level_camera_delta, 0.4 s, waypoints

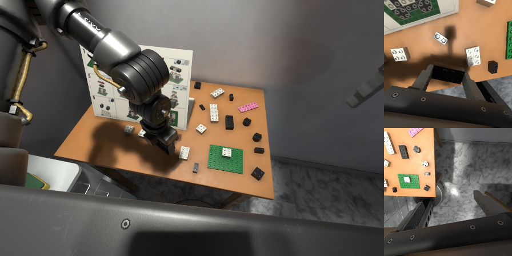R 381 217 213, 0 100 0, 100 0 8, 110. L -97 473 241, 0 100 0, 78 0 -62, 62. Camera 540, 0 83 55, 100 0 0

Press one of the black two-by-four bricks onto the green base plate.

R500497500 L501497500500501500490
